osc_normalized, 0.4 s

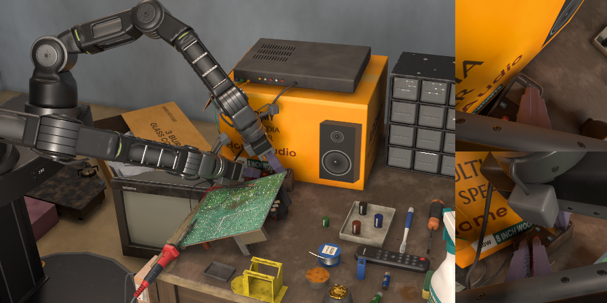R 647 238 773, 35 77 -53, 93 -34 11, 9. L 722 259 776, 41 22 -88, 55 -83 5, 0. Camera 1281 -1201 1785, -38 77 -51, 91 41 -6

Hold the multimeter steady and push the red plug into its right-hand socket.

[-0.026, -0.012, -0.083, 0.000, 0.000, 0.000, 1.00, -0.001, -0.001, 0.002, 0.000, 0.000, 0.000, 1.00]
